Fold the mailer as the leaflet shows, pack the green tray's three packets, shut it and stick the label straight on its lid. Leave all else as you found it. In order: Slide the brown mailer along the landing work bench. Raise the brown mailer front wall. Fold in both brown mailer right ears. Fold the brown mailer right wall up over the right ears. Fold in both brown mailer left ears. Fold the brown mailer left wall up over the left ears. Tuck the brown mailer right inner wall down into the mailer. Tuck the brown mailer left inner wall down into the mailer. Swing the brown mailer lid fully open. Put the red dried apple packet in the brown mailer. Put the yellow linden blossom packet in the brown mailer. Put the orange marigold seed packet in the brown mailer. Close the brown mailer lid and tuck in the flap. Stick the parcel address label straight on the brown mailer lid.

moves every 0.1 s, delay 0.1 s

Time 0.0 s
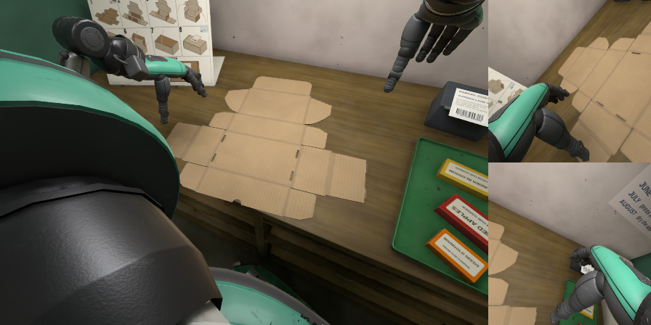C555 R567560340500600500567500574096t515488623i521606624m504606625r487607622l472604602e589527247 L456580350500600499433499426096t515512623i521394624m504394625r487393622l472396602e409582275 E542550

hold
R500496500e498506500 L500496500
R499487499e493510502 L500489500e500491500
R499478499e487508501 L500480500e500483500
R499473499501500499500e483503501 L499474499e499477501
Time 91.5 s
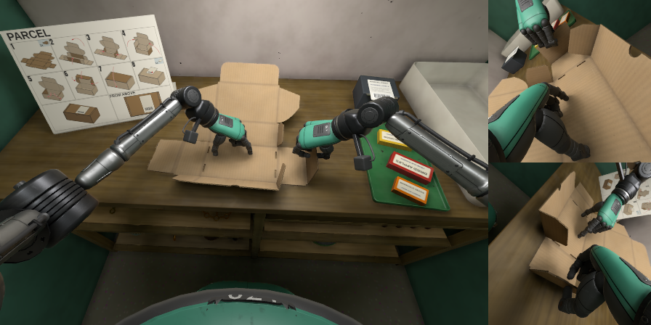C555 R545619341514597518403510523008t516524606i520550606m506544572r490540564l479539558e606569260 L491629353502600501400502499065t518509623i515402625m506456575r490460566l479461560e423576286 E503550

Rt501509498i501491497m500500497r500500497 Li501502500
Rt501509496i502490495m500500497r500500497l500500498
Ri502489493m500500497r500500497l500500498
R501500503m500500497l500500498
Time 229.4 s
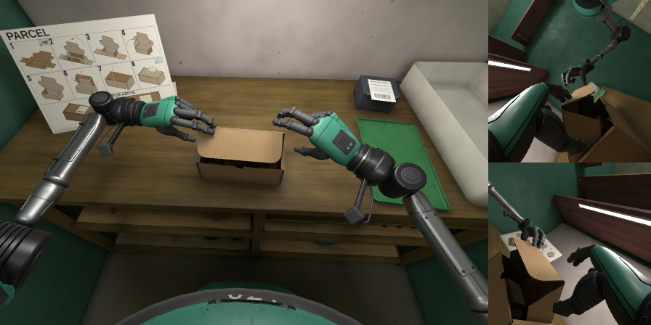C555 R524587332447557563444421524079t515500625i524594626m507594625r490540565l479539560e593590221 L472596342576564507437572529083t515501624i524404625m506403625r490460566l478461559e408582268 E503550

R493492498492509498500e513490505 Lm500506501
R493493499493508498500e484513496 L501503501i499503501m500507501
R494495500493509498500e467525491
R495497501492509497500e459527492
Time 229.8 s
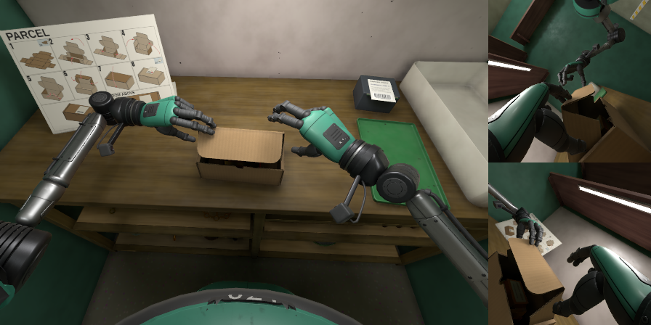C555 R522584331457565563445426539079t515500625i524594626m507594625r490540566l479539560e600585223 L471596342576564507437572529082t515501624i524405626m506403625r490460566l478461559e408582268 E503550

R495496501492509497500 Lm500508500
R491494500487513495500 Li500503500
R486492501481519493500
R482495504478524491500e436519535
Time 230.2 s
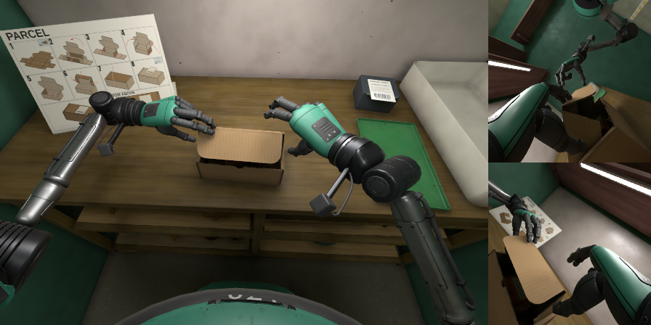C555 R519583331472577557450438560079t515500625i524594626m507595625r490540566l479539560e581596221 L472596342576564507437572529081t515501624i524406626m506405625r490460566l478461559e408582268 E503550

R478501508477525491500e459507552
R477509512477524491500e475497563 Li499502500m500507501
R476513514478523491500e479489567
R479514513481520492500e482486557 Lm500508500
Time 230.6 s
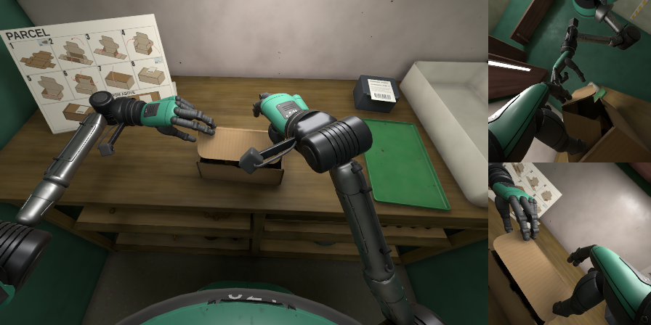C555 R511585333498594534470467589079t515500625i524594626m507595625r490540566l479539560e561600240 L472596342576564507437572529081t515501624i524406625m507405625r490460566l478461559e408582268 E503550

R484510510486516494500e484486543 Li499501500
R491506505492509497500e490491524
Re496496510
R500501500499500500500 Li500499500
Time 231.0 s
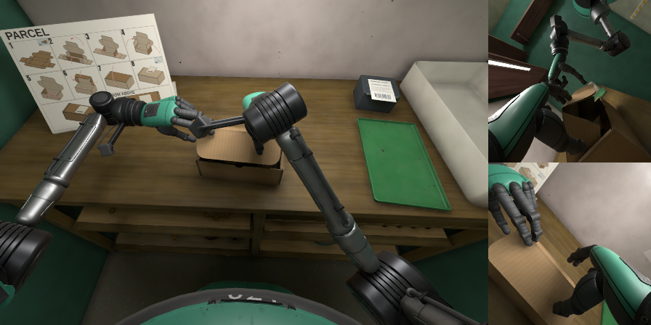C555 R506588335510598517486484598079t515500625i524594626m507595625r490540566l479539560e555595257 L472596341576564507437572529079t515501624i523407625m507407625r490460566l478461559e408582268 E503550

hold
hold
Lm500504500
hold
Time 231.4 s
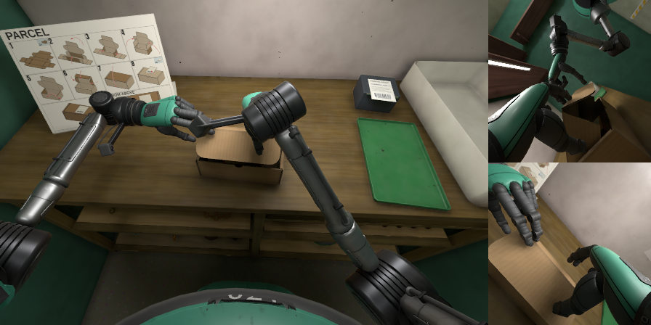C555 R506588335510598517486485598079t515500625i524594626m507595625r490540566l479539560e555595258 L472596342576564507437572529079t515501624i523406625m507407625r490460566l478461559e408582268 E503550

R500501500t500502500i500499500m500497500 Lm499504500
R501508502502502499500t500508500i500494500m500491500e510499501
R501515504504503499500t500511500i500490500m500488500e519498501
R502516505506502499500t500511500i500490500m500488500e524498500 Lm500503500
R502514504508501500500t500511500i500490500m500495500e521500495
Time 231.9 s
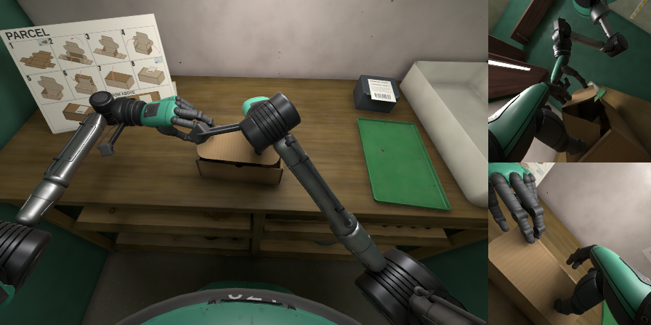C555 R506592336511597520489481598064t515506624i524586626m507585625r490540566l479539560e559595258 L472596342576565507436572529080t515501624i523406625m506407625r490460566l478461559e408582268 E503550

R502512504509500499500t500504500i500497500m500495500
R501510504509500499500t500498500i500496500 Lm500502500
R501508504507500499500t501505499i500497499m500496499r500500499
R501508503506500499500r500501498l500500499 Lm500501501
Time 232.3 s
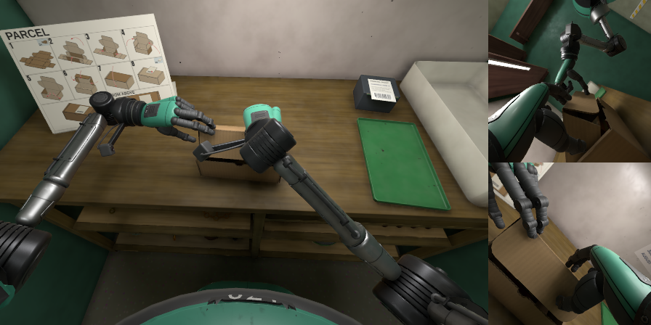C555 R507596338513594531489470595054t515510624i524580626m507578625r490540566l479539560e565595256 L472597342576565507436572528079t515501624i523406625m506408625r490460566l478461559e408582268 E503550

R501506502504500500500t501509500i500497500m500497500l500501498 Lm500499500
R501505501503500500500i500496500m500497500r500500498 Lm501499500
Ri500495500m500497500 Lm501498500
Rt501506500i499494500m500497500l500500499
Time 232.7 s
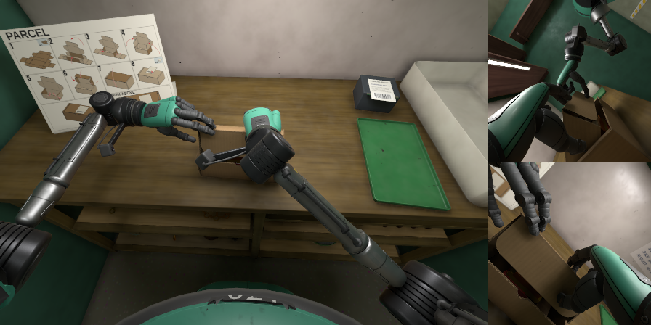C555 R507597339513592536488465593046t515515624i524578625m507575625r490541564l479540558e568595253 L472597342576565507436572528079t515501624i523406625m506408625r490460566l478461559e408582268 E503550

Rm500497500r500500499
Rr500501498l500500499
Rt501506499i500495499l500500498
R501505499502500499500r500501498 L500500499500498502500
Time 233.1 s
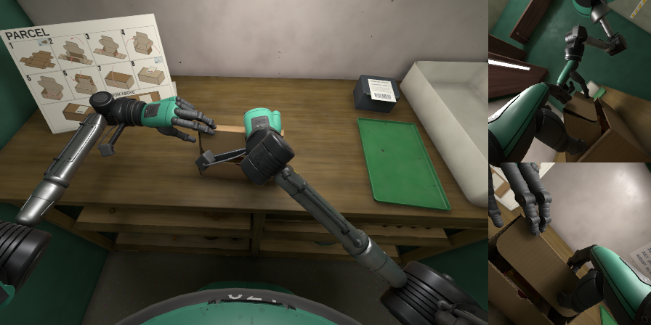C555 R507597339513592537488464593044t514516625i523576626m507573625r490541562l478540557e568595253 L472597342576565507436572528080t515501624i523406625m507406626r490460566l478461559e408582268 E503550

R501508497505500499500i500496499r499500497l501501498 L499501498502494505500
R500512495509501499500t501504500i500497500m499500500r499501498 L497502496503489508500
R500516493513501498500t501502500i500498500r500500499 L497504493503485511500
R500517493514500498500m500501500r500500501l500500501 L497506491501486511500
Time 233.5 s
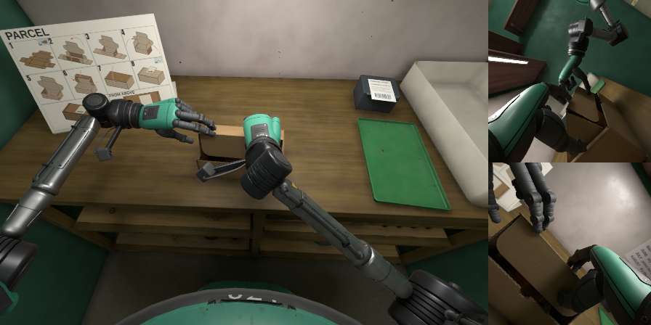C555 R507599338514589544488457590043t515516624i524576625m506573625r490541560l479541554e570596250 L471597341571569514430567524080t515501624i523406625m507406626r490460566l478461559e405582263 E503550

R500515494512500498500t501501500r500499502l500499501 L498508489499490509500
R500510497507500499500i499498500l500499502 L499508490498493507500
R500506499r500500502 L499507491498495505500
R500503500501500500500t500501500r500500502l501500502 L499505495499497503500
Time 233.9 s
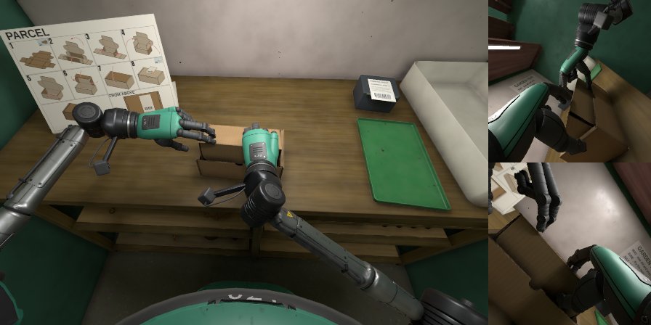C555 R507604336516580558487443581046t515515624i524577625m506574625r490541561l478540556e574597244 L470600337557578524418556512080t515501624i523406625m507406626r490460566l478461559e398581254 E503550

Ri500498500r500500502 L500502498
R501502501
Rm500501500
Rr500500501l500500501
Rt500501500i500499500m500500501 L500501500499499501500
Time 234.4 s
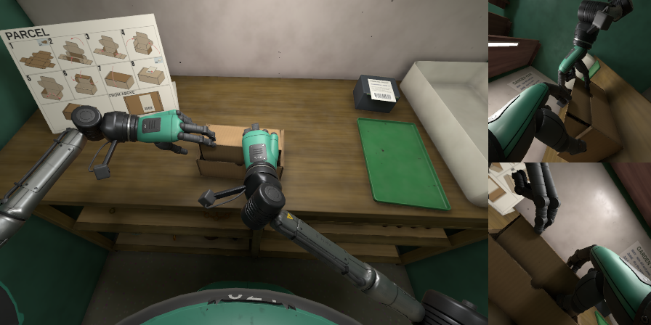C555 R507604336515579559487442581047t515514624i524577625m506574625r490541564l479540558e574597243 L469602336554580525416554509080t515501624i523406625m507406626r490460566l478461559e396581252 E503550

R500500500t500499500i499500500m500499500r500500499l500500499 L500503498498499501500
R500498498i500501500m500501500r500500499l500500499 L500504497498499502500
R500495497t500498500i500502500
R502489494t500498500i500503500m500503500 L500502498499500501500
